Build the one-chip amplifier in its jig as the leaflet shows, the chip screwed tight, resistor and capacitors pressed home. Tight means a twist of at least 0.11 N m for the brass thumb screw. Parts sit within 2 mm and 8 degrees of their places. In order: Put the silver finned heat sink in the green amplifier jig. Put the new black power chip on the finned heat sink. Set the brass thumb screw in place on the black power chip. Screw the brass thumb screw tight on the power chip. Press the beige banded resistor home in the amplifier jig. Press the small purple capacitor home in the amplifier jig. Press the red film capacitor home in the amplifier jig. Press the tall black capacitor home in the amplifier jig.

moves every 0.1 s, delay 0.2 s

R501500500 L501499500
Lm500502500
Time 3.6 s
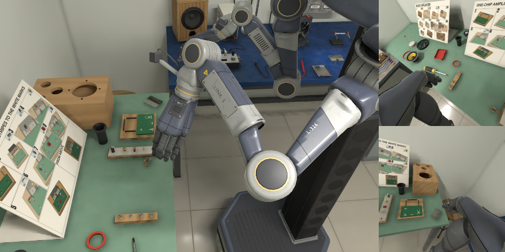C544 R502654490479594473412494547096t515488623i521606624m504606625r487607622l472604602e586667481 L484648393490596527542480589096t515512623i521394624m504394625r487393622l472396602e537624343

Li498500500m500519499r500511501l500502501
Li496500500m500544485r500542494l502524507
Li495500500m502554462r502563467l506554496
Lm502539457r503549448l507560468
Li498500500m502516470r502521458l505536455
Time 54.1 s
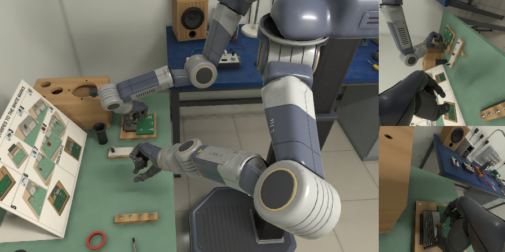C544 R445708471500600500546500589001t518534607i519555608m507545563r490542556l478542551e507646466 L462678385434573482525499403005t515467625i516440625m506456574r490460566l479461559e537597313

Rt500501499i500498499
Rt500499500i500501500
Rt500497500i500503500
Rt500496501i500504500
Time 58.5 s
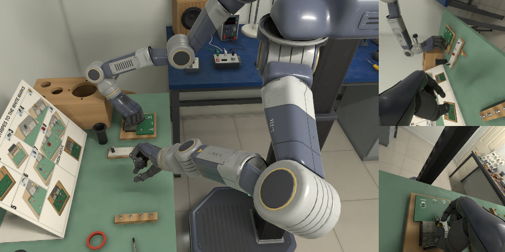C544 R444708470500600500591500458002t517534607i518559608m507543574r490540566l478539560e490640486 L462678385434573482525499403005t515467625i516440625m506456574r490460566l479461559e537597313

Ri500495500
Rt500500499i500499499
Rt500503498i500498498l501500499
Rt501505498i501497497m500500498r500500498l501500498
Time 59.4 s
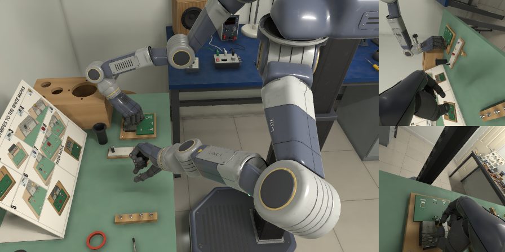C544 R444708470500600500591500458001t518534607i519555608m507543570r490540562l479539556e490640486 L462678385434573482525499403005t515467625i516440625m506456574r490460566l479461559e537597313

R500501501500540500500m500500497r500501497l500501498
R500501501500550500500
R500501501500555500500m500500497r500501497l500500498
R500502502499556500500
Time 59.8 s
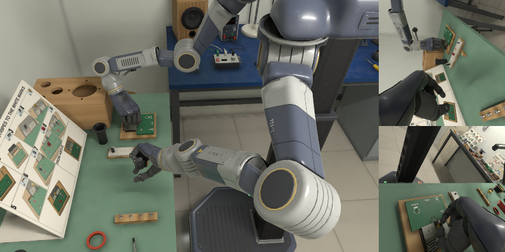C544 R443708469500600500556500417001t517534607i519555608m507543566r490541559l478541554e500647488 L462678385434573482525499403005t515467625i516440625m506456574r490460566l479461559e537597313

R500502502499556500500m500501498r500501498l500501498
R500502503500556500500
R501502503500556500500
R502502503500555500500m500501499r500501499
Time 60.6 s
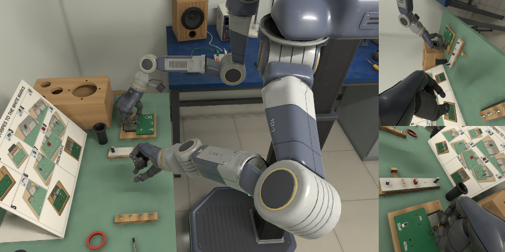C544 R443708471501600500417501445001t517534607i519555608m507545563r490543556l478542551e540658490 L462678385434573482525499403005t515467625i516440625m506456574r490460566l479461559e537597313

R503502502500538500500
R503502502500537500500
R504502502500538500500
R504502502500541500500
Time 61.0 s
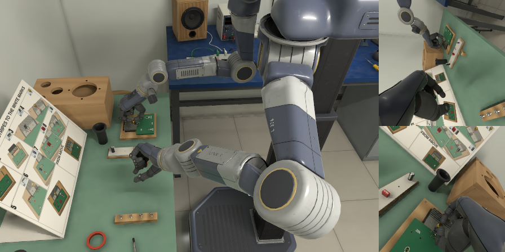C544 R443708471501600500400501498001t517534607i519555608m507545563r490543556l478542551e545658493 L462678385434573482525499403005t515467625i516440625m506456574r490460566l479461559e537597313

R504502502500544500500
R504502501500549500500
R504502501501553500500
R504502501501555499500e461493466
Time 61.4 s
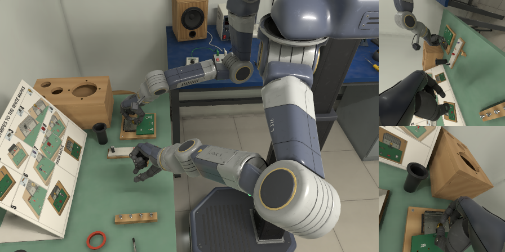C544 R444708472500600499420500560001t517534607i519555608m507545563r490543556l478542551e538658489 L462678385434573482525499403005t515467625i516440625m506456574r490460566l479461559e537597313

R504502501500556499500
R504502500500557499500
R504502500500555499500
R504502500500548499500
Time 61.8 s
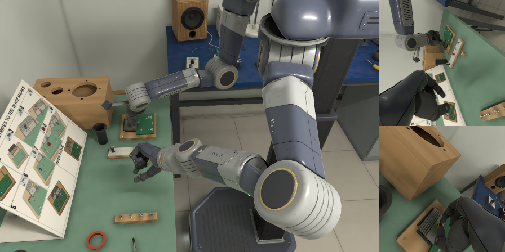C544 R444708471499600499490500599001t517534607i519555608m507545563r490543556l478542551e521654475 L462678385434573482525499403005t515467625i516440625m506456574r490460566l479461559e537597313

R504502500500539499500
R503501500500523499500
R503501500500509499500
hold
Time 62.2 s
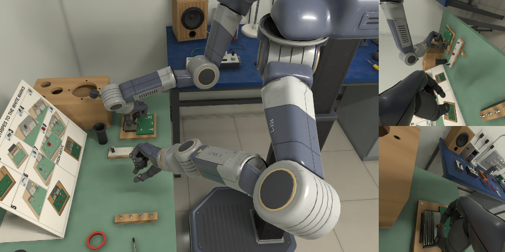C544 R445708471499600500544500590001t518534607i519555608m507545563r490543556l478542551e507646467 L462678385434573482525499403005t515467625i516440625m506456574r490460566l479461559e537597313

hold
hold
hold
Rt500504498i501494497
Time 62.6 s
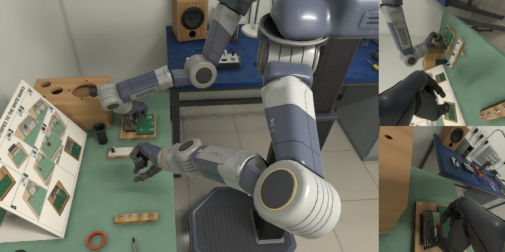C544 R445708471500600500546500589001t518534607i519555608m507545563r490543556l478542551e507646466 L462678385434573482525499403005t515467625i516440625m506456574r490460566l479461559e537597313

Rt500501499i500498499
Rt500499500i500501500
Rt500498500i500502500
Rt500496501i500504500
Rt500495502i499505500
Rt500497500i499507500m500499505r500500503l501498502
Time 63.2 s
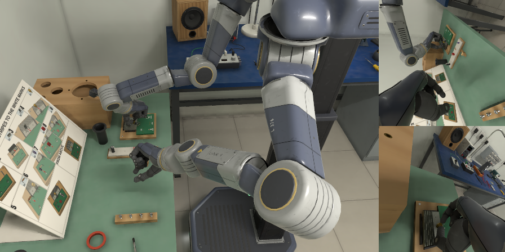C544 R445708471500600500546500589003t518532606i519557608m507545563r490543556l478542551e507646466 L462678385434573482525499403005t515467625i516440625m506456574r490460566l479461559e537597313

Rt500500499m500499506r500499504l501497503
Rm499500506r500498507l500498505
Rm499500506r500499504
R501500501500497500500m500499505r499500504l500500503
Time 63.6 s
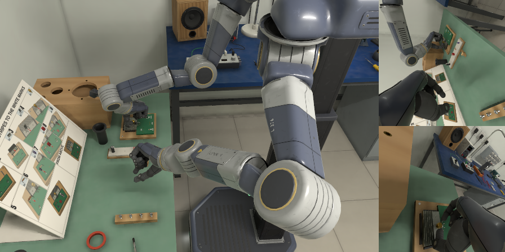C544 R445709471500600500546500589010t518529607i518564608m507544568r490542559l479539554e507646466 L462678385434573482525499403005t515467625i516440625m506456574r490460566l479461559e537597313

R500500502499484500500r500500502
R500500503499468501500i500499499r500500502l501500502
R501499503500455501500r500500502
R500499502500448500500l500500502
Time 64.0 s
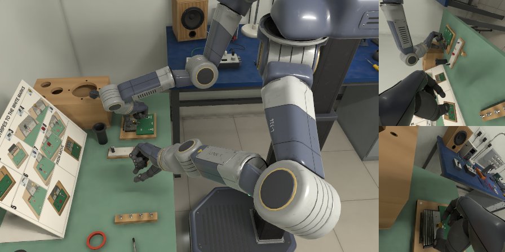C544 R445709471500600499531501595009t518530606i518565608m507543573r490541564l478539557e513650469 L462678385434573482525499403005t515467625i516440625m506456574r490460566l479461559e537597313

R499500502500446500500r500499501
R499500501500446501500l500500501
R499500501500446501500
R499500501500447500500
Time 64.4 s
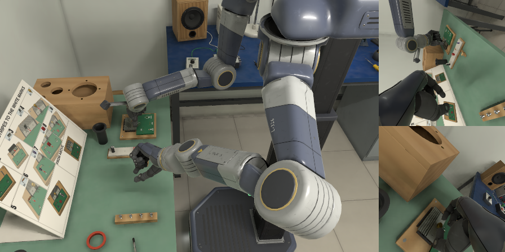C544 R444709472500600500455501589009t518530606i518564608m507543574r490541566l478539560e530657483 L462678385434573482525499403005t515467625i516440625m506456574r490460566l479461559e537597313

R499499501500451501500
R499499501499455501500
R499500501499459500500
R499500501500462500500
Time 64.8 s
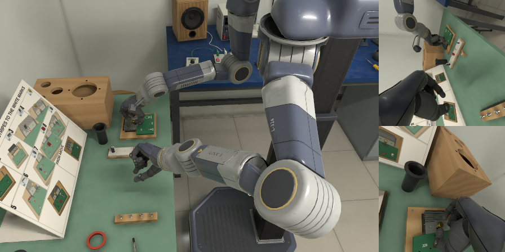C544 R444708471501600500406500533009t518530606i518564608m507543574r490540566l478539560e543658492 L462678385434573482525499403005t515467625i516440625m506456574r490460566l479461559e537597313

R499500501500463501500
R499500501499463501500
R499500501499462500500
R499499500500462500500
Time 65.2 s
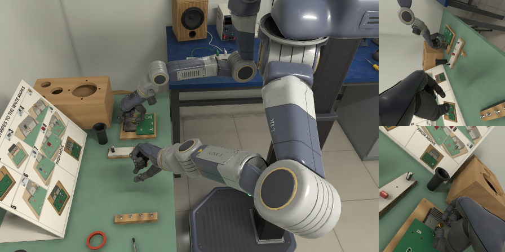C544 R443708471500600500403501476009t518530606i518564608m507543574r490540566l478539560e544658492 L462678385434573482525499403005t515467625i516440625m506456574r490460566l479461559e537597313

R500499499500458501500
R500499498499453501500
R500499499499449500500
R501499499500446500500e444488493
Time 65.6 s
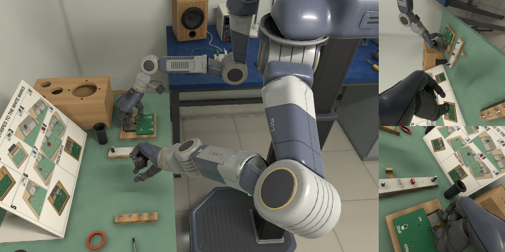C544 R443708471500600500434500425009t518530606i518564608m507543574r490540566l478539560e532658487 L462678385434573482525499403005t515467625i516440625m506456574r490460566l479461559e537597313

R502499499500444500500
R502499499500444500500
R503500500501444500500
R504500501501444500500
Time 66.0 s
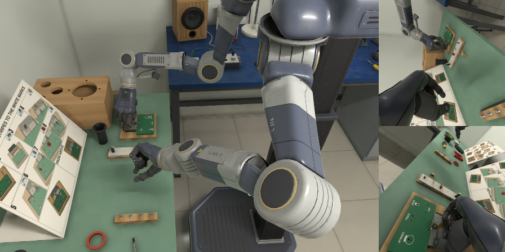C544 R443708469499600499509499400009t518530606i518564608m507543574r490540566l478539560e509651487 L462678385434573482525499403005t515467625i516440625m506456574r490460566l479461559e537597313

R503499501501447500500
R502499501501452500500
R502499501500465500500
R502499502500484500500
